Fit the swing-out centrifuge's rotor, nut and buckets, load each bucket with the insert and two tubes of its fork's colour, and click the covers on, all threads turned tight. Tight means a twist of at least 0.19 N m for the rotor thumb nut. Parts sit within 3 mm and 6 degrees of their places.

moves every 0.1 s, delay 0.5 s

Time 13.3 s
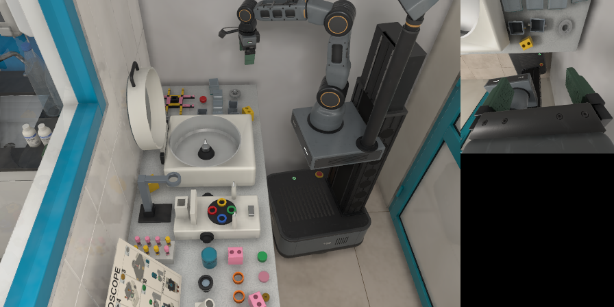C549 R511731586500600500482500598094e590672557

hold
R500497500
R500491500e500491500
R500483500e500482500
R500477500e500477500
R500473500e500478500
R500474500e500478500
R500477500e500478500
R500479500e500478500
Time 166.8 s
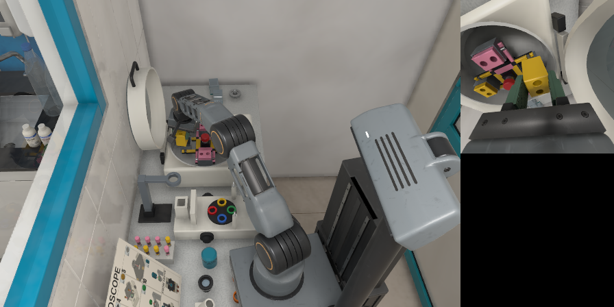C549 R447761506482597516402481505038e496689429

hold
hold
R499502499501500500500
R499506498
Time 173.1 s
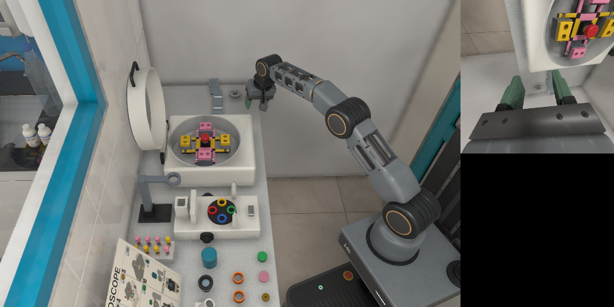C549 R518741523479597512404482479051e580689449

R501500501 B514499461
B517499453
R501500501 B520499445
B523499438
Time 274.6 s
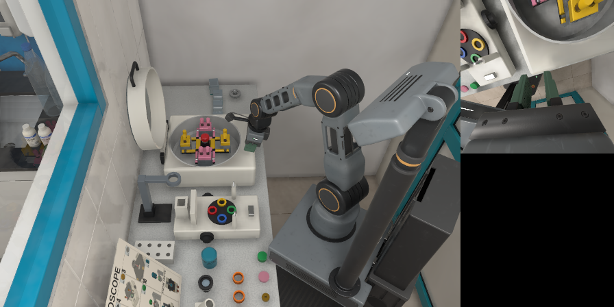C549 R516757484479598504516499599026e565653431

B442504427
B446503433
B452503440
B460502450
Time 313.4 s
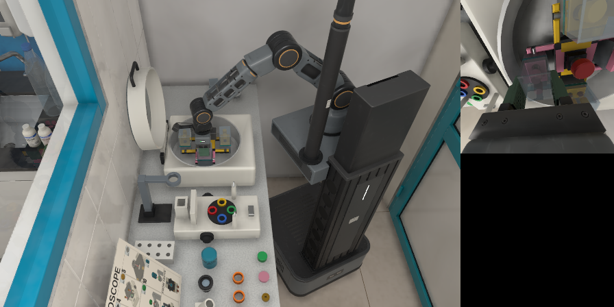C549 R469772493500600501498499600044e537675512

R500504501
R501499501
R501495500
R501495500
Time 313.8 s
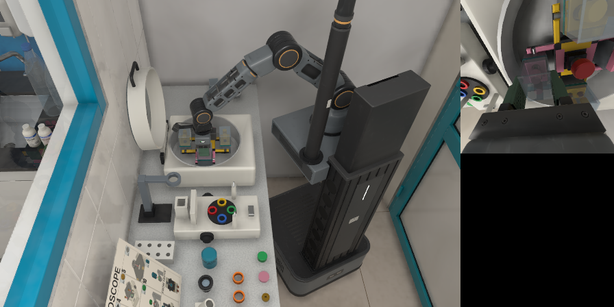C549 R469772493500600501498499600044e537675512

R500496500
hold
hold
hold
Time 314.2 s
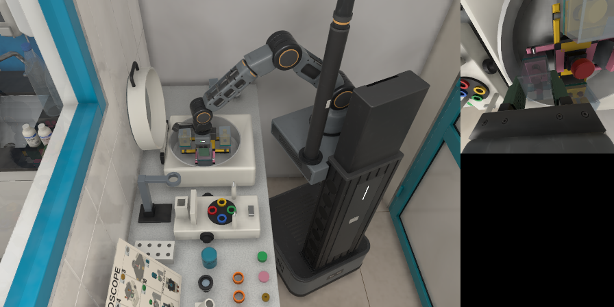C549 R470771493500600501498499600044e537675512

hold
R500501500500500501500
R500503500
R500503500
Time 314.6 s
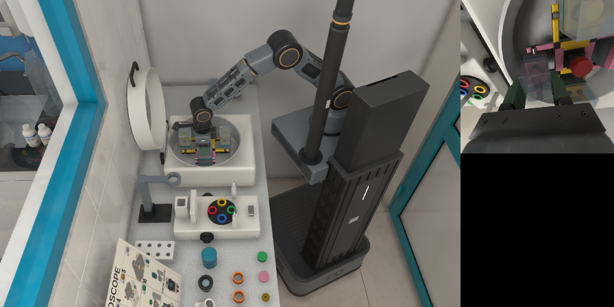C549 R470770493500600501497499600044e538674512

hold
hold
hold
R500499500500500500513
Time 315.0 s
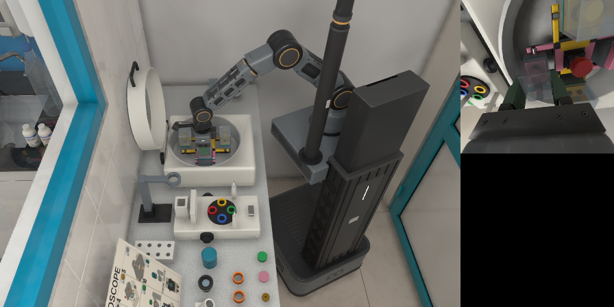C549 R470771493499600501498499600044e537674512

hold
hold
hold
hold
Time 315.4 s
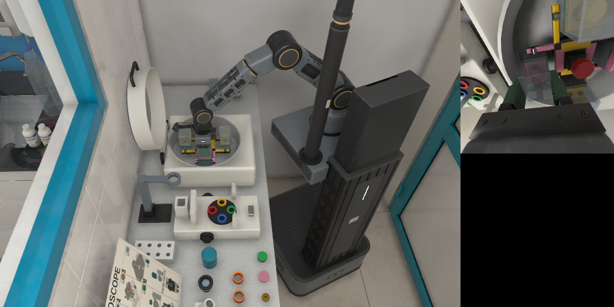C549 R469772493500600501498499600044e537675512

hold
hold
hold
hold
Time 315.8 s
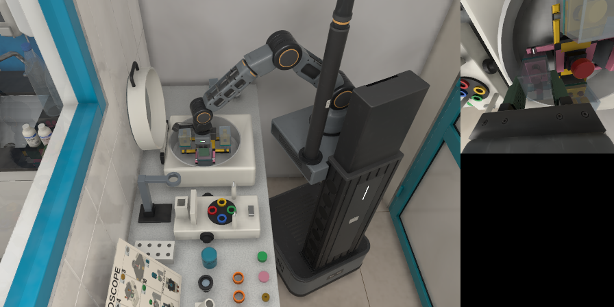C549 R469771493500600501498499600049e537675512

R500491500
R500480501
R500468507
R500463516500499500520
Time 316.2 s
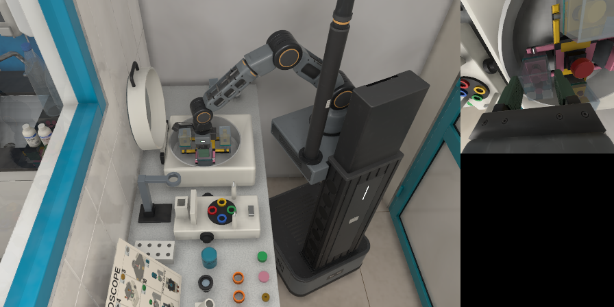C549 R469771493500600501498499600057e537675512

R500469534
R500481550500499500500
R500495559500499500500
R500505561500498500500
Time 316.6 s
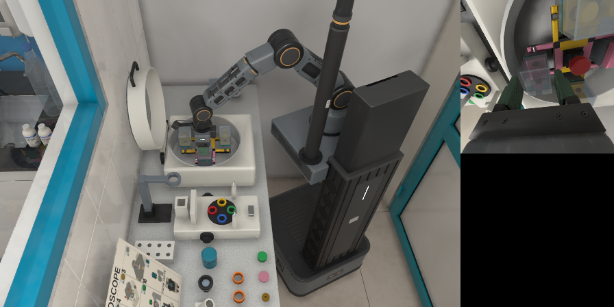C549 R469764494500600501497499600057e540671513

R500510561
R500511561500499500500
R500511561500498500500
R500511561
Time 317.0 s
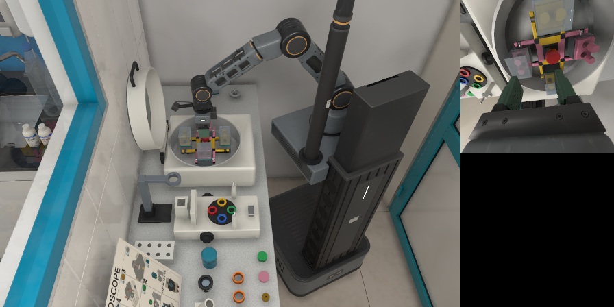C549 R470755510499600501496499600068e545666522

R500510560500499500500
R500511560500499500500
R500511561501498500500
R500511561
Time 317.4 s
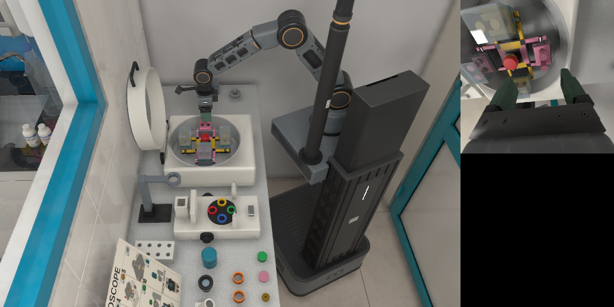C549 R470759536499600500494500600077e544667533

R500510561500499500500
R500511561500499500500
R499511560
R499511561501498500500
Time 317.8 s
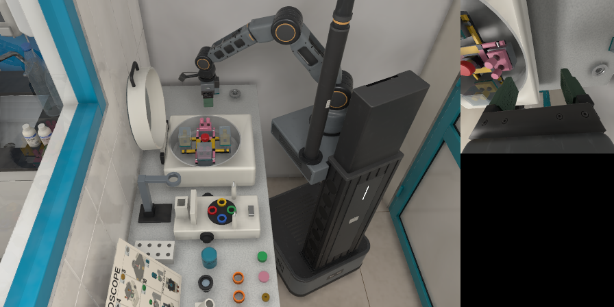C549 R471763562499600500491500600077e541671544

R500512560
R500515559500499500500
R500520555500499500500
R499526548
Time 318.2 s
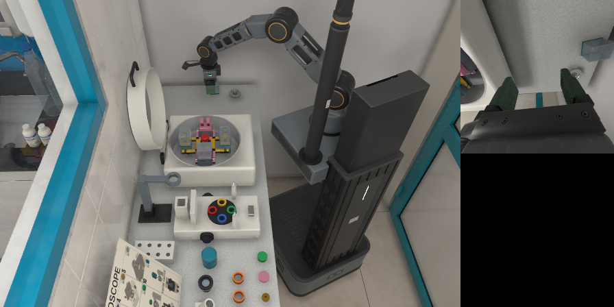C549 R471768588500600500489500599077e538679557

R499530532501499500500
R499531519
R499525508
R500517502
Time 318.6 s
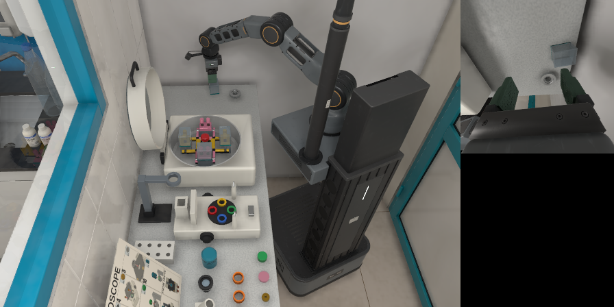C549 R472773614500600499487501599077e536694570

R500509499
hold
hold
hold
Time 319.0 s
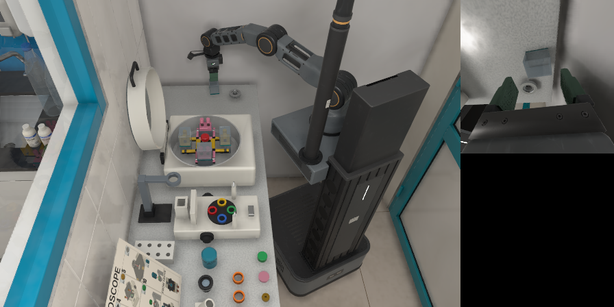C549 R472786626500600500486500599077e534709576

R500504499
R501509498
R501513498
R501514499
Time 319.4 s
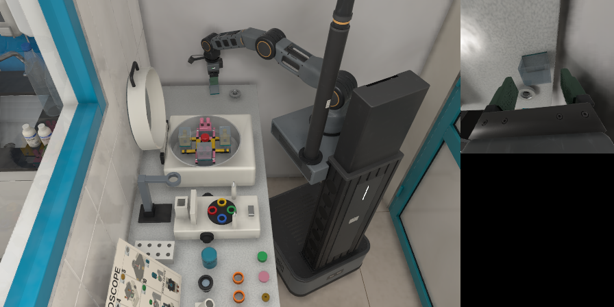C549 R472789626500600500486500599077e534710576

R501515499
R501515500499500500468
R500513500
R500511500
hold
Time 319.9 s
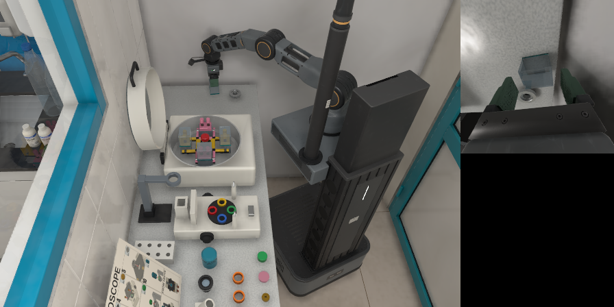C549 R472793625500600500486500599077e534712576

R500502500
hold
R500500500500500500490
R500500500500500500490
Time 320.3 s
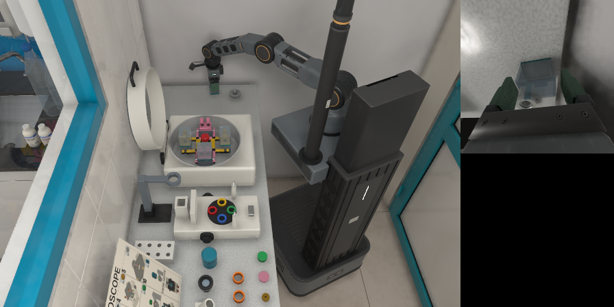C549 R473799625500600499486501599066e533716577

hold
hold
hold
hold
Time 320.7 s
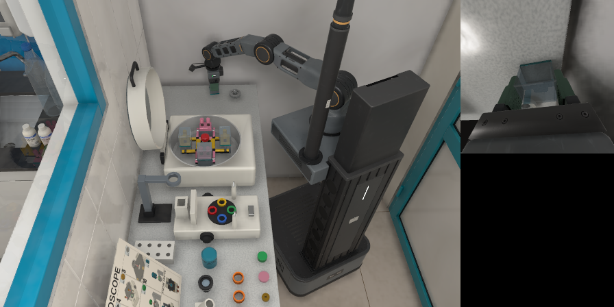C549 R473800625500600499486501599056e533716577

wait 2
R500491500
R500480500
R500466497500499501500
R500458491500496500500
R499452480500491500500
R499452469500486500500
R499459457500480500500
R499469448500476499500
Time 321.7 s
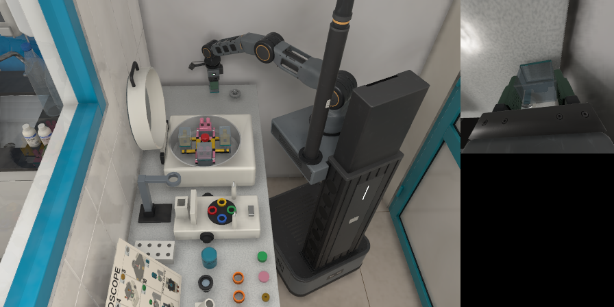C549 R473792625499600499486500599056e534710576

R499478443500474499500
R498483440499473500500
R499485440499473500500
R498485440500473500500
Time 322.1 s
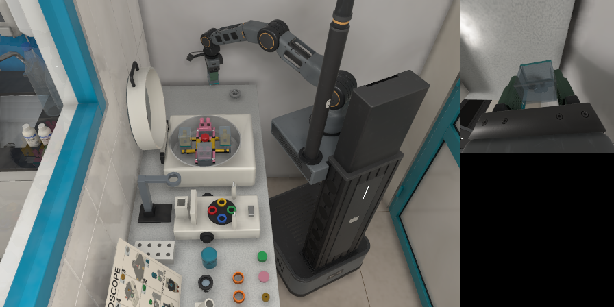C549 R472774615499600500470500596056e537691568

R498484439500472500500
R498485440499473499500
R498485441499473499500
R498486441500473500500
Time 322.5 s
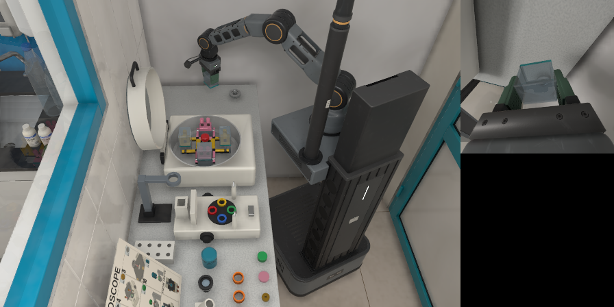C549 R471765591499600500437500577056e539677555

R499487442500473500500
R499490446499475500500
R498497455499479500500
R499504465499484500500
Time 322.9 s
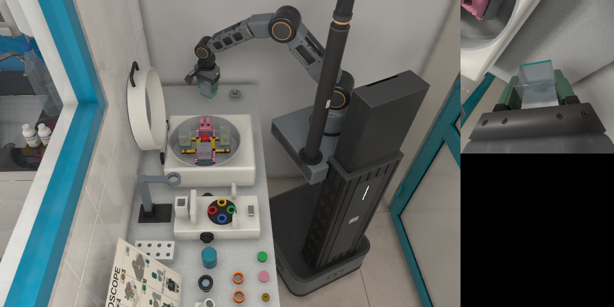C549 R470759565500600500411500546056e542670542

R500509479500491500500
R500511491500496500500
R500508498
hold
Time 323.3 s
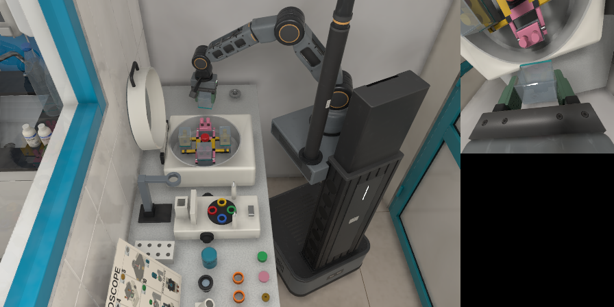C549 R468754541500600500400500509056e544667533

hold
hold
hold
R499503500
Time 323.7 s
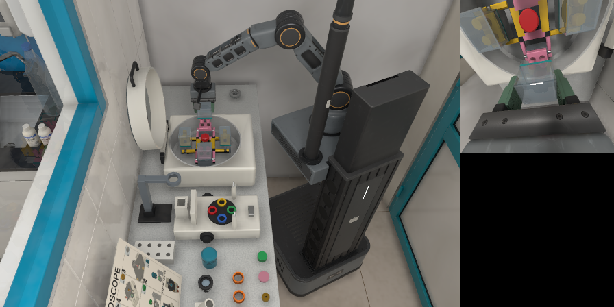C549 R468758533500600500400500497056e542668530

R499505500
R500508499
R500509499
R500510500
R500511500
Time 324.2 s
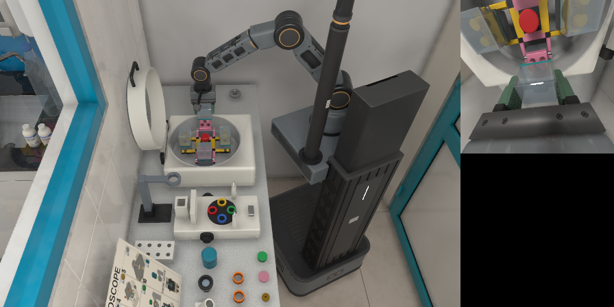C549 R468759533500600500400500497056e542668530

R501513500
R501513500
R500512500
R500512500
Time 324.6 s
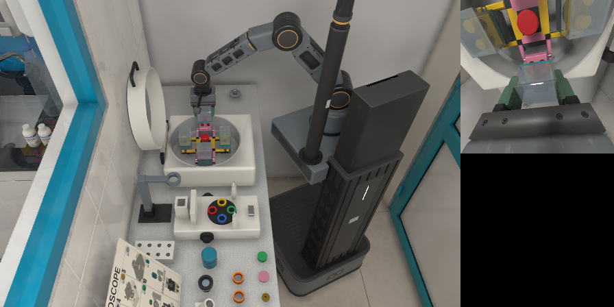C549 R468762533500600500400500497056e540669530

R500510500
R501509500
R500508500
R500508500
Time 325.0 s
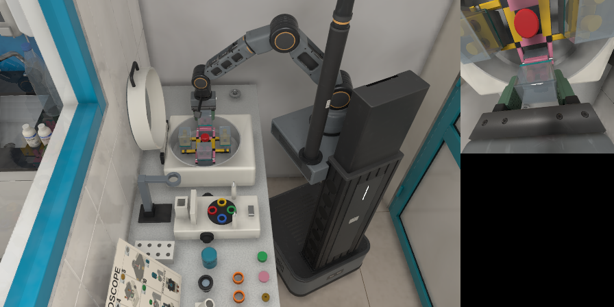C549 R468768533500600500400500497056e538671530

hold
hold
hold
R500503500
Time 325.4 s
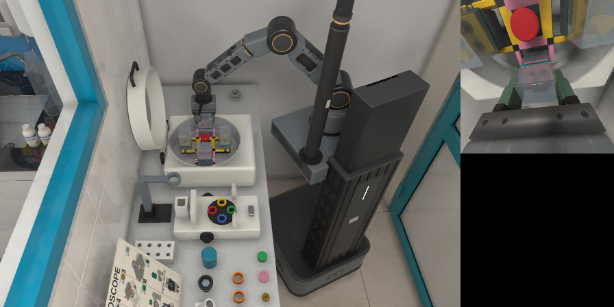C549 R468772533500600500400500497056e537673530

R500506500
R500508500
R500511500
R501514500
